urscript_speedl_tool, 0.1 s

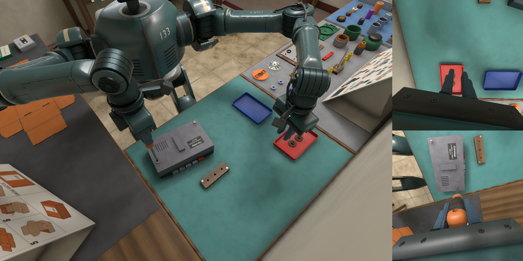R -155 458 300, 1 100 1, 60 0 -80, 31. L 239 566 365, 0 100 0, -47 0 88, 18. Base. Camera 676, -4 83 56, 100 5 0

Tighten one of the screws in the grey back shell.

speedl(in_tool([-0.001, 0.004, 0.000, 0.03, 0.01, -2.09]), a=5) # right
rq_move(254) # right
speedl(in_tool([0.000, 0.000, 0.000, 0.00, 0.00, 0.00]), a=5) # left
rq_move(214) # left
set_base([0.000, 0.000, 0.00])
